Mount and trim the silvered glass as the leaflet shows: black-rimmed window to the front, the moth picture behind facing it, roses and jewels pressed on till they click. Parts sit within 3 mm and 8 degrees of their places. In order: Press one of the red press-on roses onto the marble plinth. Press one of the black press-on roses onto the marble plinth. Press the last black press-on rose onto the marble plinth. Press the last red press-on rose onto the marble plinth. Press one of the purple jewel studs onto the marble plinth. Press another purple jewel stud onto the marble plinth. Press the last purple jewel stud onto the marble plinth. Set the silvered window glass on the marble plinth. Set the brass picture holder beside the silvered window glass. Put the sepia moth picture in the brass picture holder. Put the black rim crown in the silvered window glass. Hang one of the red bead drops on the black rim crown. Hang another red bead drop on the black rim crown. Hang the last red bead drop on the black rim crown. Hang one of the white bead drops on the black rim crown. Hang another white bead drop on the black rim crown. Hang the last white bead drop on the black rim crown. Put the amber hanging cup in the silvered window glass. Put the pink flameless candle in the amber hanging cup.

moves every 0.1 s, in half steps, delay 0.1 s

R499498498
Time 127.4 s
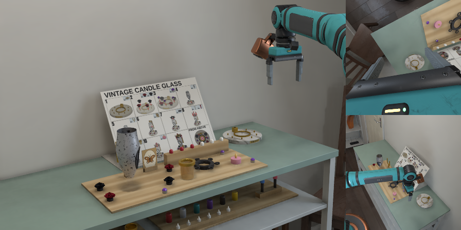C516 R598591662500600500407500464110

R492502494
R478508489
R453520482500498500500
R428532473500496500500
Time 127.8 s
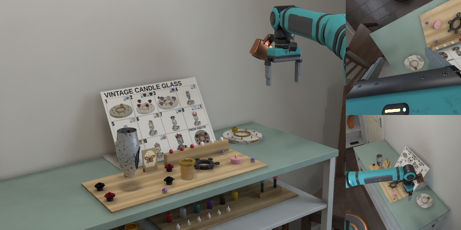C516 R596592661500600499407500464110

R405546464500494500500
R389552459500494500493
R379558455501494502500
R374560452501494502483
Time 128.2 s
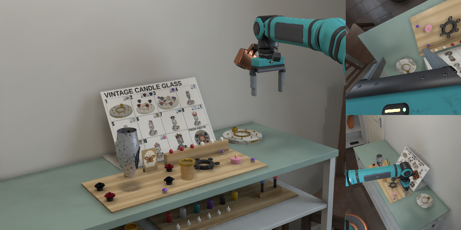C516 R579600656501600499408500460103

R374560452501494502500
R372560453501494502481
R372560453501494502500
R372560453501494502482
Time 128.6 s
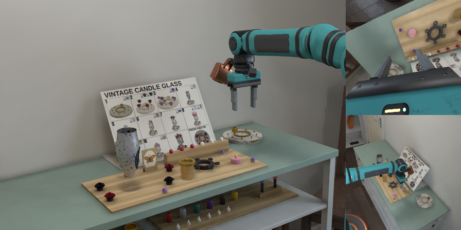C516 R557611648501600500410501457067

R374560452501494502500
R373560455501494502497
R373560455501494502500
R373560455499494502500
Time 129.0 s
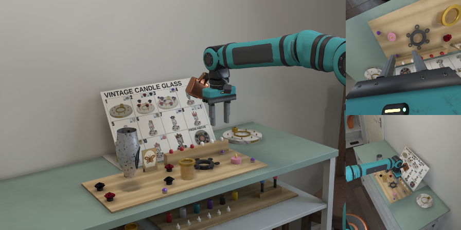C516 R534622640501600500411501454046

R374560452499494502500
R372560453499494502500
R377556454501494502500
R382554456501494502500
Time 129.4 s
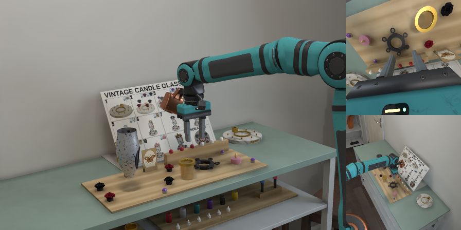C516 R512633632501600500413501451046

R398550462501494502500
R417546469
R442540479
R466532489
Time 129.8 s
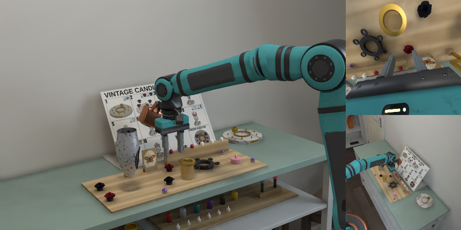C516 R494643625501600500415501448046

R486520494
hold
R501500498
hold
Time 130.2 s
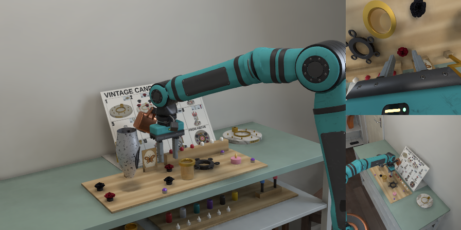C516 R491646624500600500415500448046

R500498500500498500500
hold
R502496499
hold
hold
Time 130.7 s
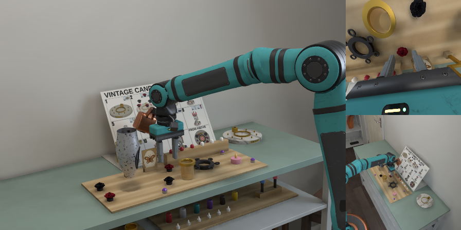C516 R490646624500600500415500447046

hold
R504494499
hold
hold
R504496499
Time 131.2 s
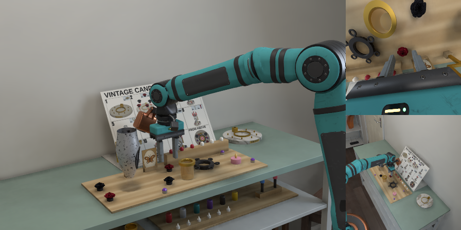C516 R491646624500600500415500447046

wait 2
R502498499
hold
R502500499
hold
R502498499
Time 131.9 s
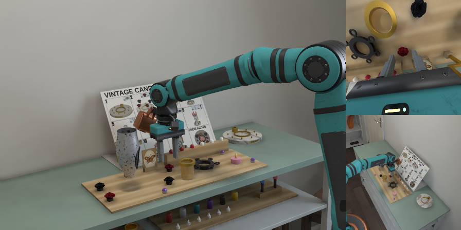C516 R491646624500600500415500447046

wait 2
R502508501
R503520503500502500500
R503532503
R502536501
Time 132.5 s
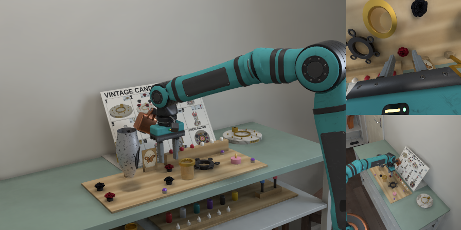C516 R491648625500600500415500447046

R504532499
R504524499
R502512499
hold
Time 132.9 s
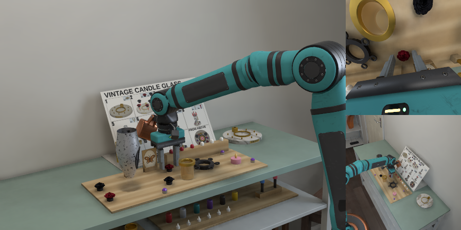C516 R491654625501600500415500448046

hold
R502496499500500500460
R502496499500500500460
R502498499500500500460
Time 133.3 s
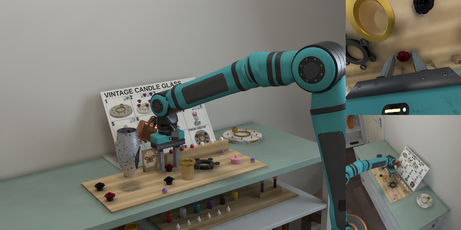C516 R491655625501600500415500448043

R502498499501500502490
R502498499501500502490
R504496499500500500490
hold
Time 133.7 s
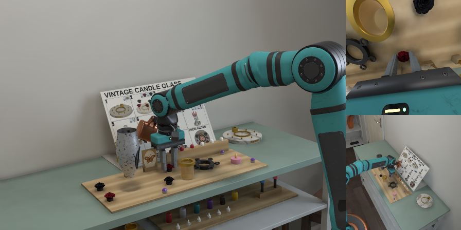C516 R491655625500600500415500448030

hold
hold
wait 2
R502482499
R504464499
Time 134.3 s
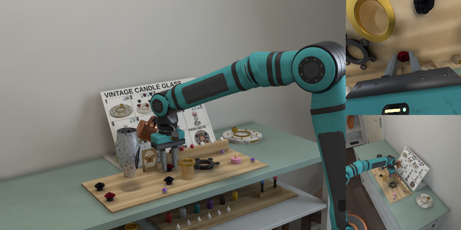C516 R491655625501600500415501448030

R516450504
R534446509
R566454521
R597462533
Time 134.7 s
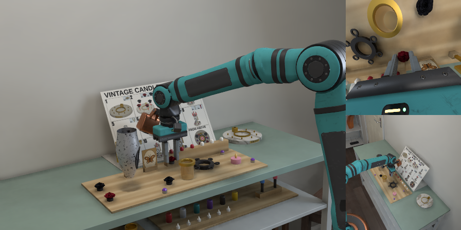C516 R494647626500600500415500448030

R619472546500502500500
R630476555
R631480565
R629480574
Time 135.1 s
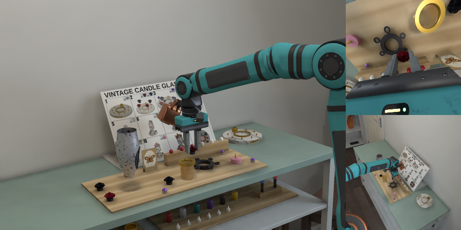C516 R515642634500600500414500449030

R625482581
R621482589
R616484594
R613486597
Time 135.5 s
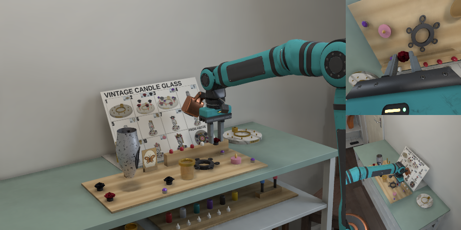C516 R536639649500600499414499449030

R610492602
R606494605
R600500611
R595504615
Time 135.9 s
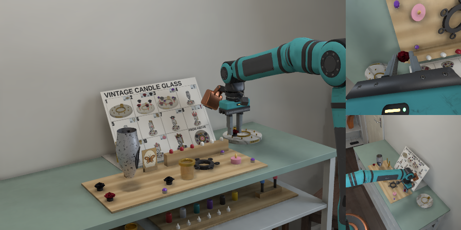C516 R555638667500600499414499449030

R589510618
R584512622
R577514620502498499500
R571518613
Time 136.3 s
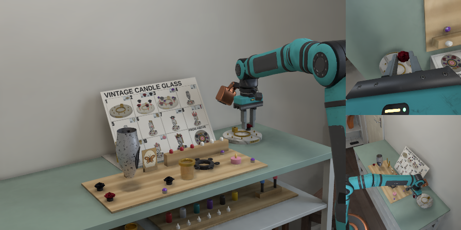C516 R571640688500600499414499449030

R558520596
R546522576
R529522550
R516520529
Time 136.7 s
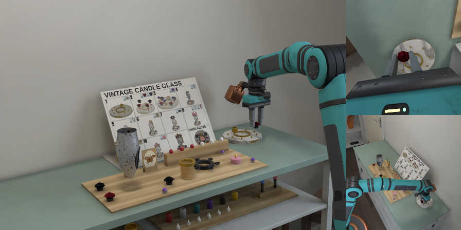C516 R581644705500600500415499448030

R506512513
hold
hold
hold
hold
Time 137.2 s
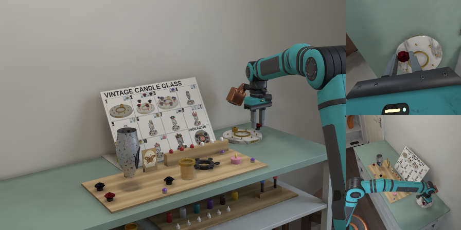C516 R582646708500600500415500448030

hold
R497498497
R495498497
hold
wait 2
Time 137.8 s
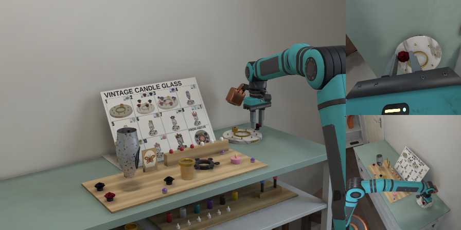C516 R581646707500600500415500448030

R499498498
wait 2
R498512501500498500500
R497526503
R497532503
R498528501
R499522498
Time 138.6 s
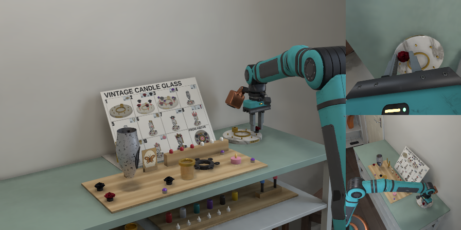C516 R581650708500600500415500447030

R499522498
R499522498
R499522498
R499524498
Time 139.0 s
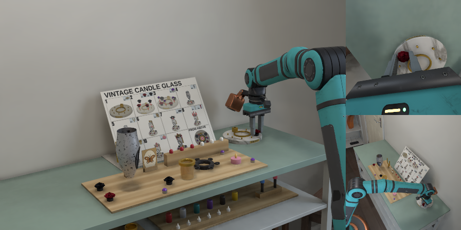C516 R581653708500600500415500447030

hold
hold
hold
hold
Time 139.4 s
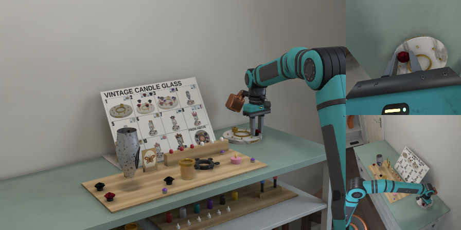C516 R581653708500600501415500447030

R499512498
R499504498
R499498498
R499494498
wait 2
R499496498
R499498498500500500510
hold
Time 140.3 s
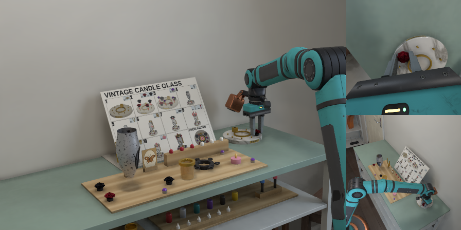C516 R581653708500600500415500447030

hold
hold
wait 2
R499480498
R497462497500502500500
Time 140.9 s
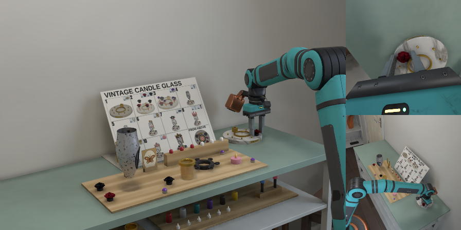C516 R581653708500600500415500447040

R489446484500504500500
R478444465500508500500
R458446433500514500500
R440454405500522500500
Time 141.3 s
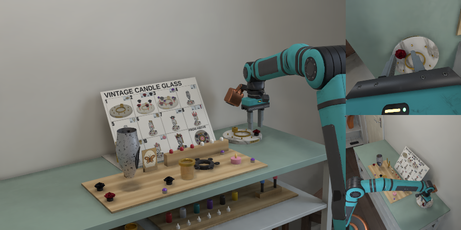C516 R579645705500600500413500450040

R426464384500528500500
R419472373500530500500
R414476371500530500500
R411478369500530500503
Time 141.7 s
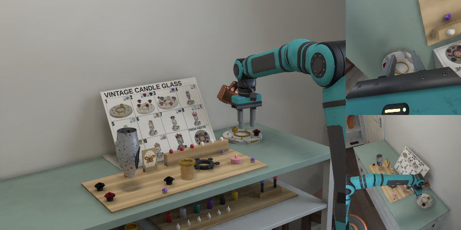C516 R566639685500600500406500465040

R411482369501530502500
R410484372499530502500
R410486372499530502500
R408486372498530501503
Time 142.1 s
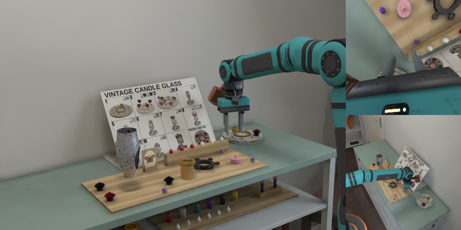C516 R550636662500600500401500483043

R406488373498528501500
R404488373498528501500
R405490375499528502500
R403490376501526502500
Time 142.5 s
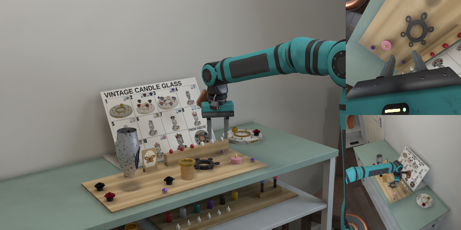C516 R533635640501600500400501501046

R403492376501526502500
R399494377498526501500
R397498379498526501500
R397502384498524501500
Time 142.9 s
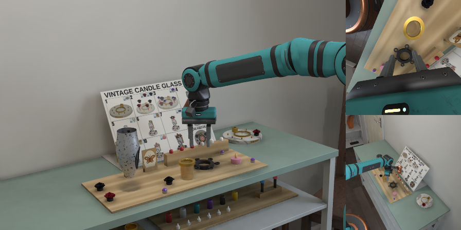C516 R516634618501600501401501517046

R397514394499522502500
R400526410499518502500
R414544439499512502500
R434554467
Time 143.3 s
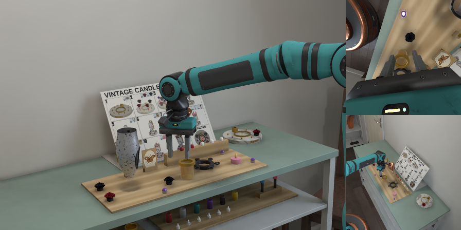C516 R498637600501600501405500530046

R461552488
R481540499
R496520499
R500508500
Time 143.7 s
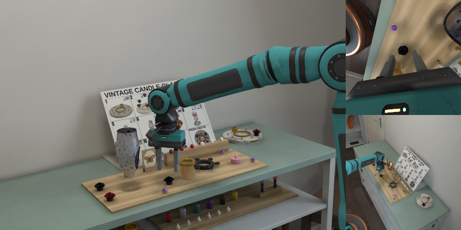C516 R491646598500600500405500531046

hold
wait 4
R504496499
hold
hold
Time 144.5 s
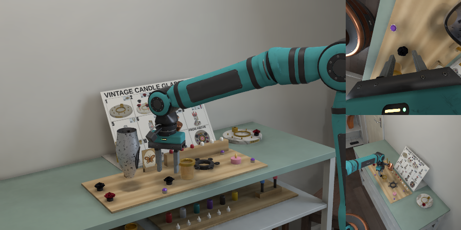C516 R491646598500600500405500531046

R504498499
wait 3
R502508499
R502520499
R502532499
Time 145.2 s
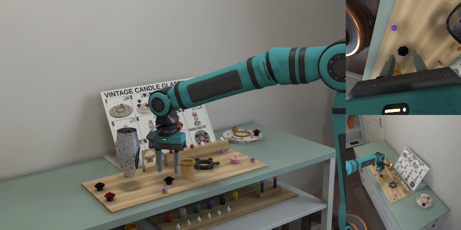C516 R491647598500600500405500531046

R502536499
R502532499
R504522499
R502510499
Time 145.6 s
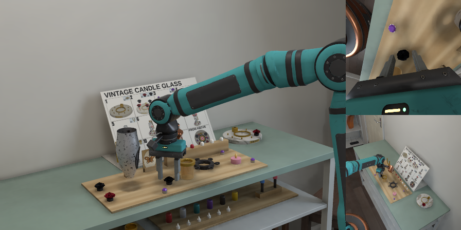C516 R491654598500600500405500531046

hold
hold
R502498499500502500460
R504498499500502500460
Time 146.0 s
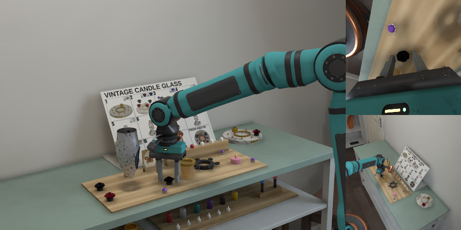C516 R491655598500600500405500531046

R504498499500500500460
hold
R501496498
hold
hold
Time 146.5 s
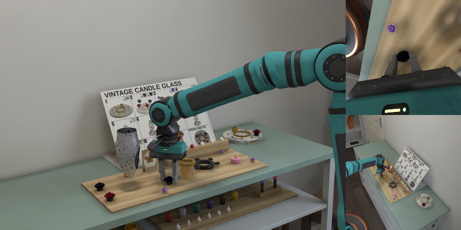C516 R491655598500600500405500531030

hold
R502480499
R502458501500502500500
R498426509500506500500
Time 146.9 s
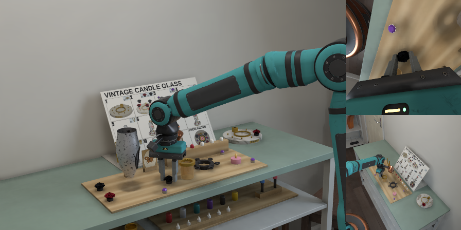C516 R491653598500600500405500531030

R498406521500510500500
R505404546500516500500
R520416571500522500500
R545440600500524500500
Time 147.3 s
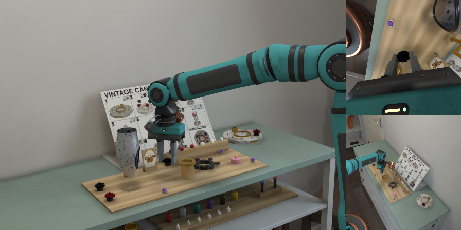C516 R491638603500600500408500538030

R566460616500522500500
R581478625500520500500
R587488625502516499500
R592494626502514499500
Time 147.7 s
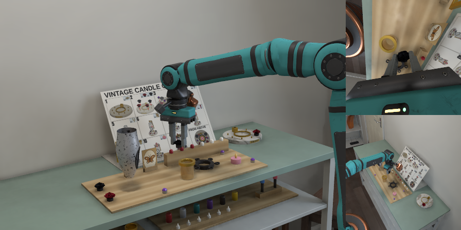C516 R502631623499600499413500550030

R593498625501514498500
R593500625501514498500
R593504625501514498500
R595504623502512499500
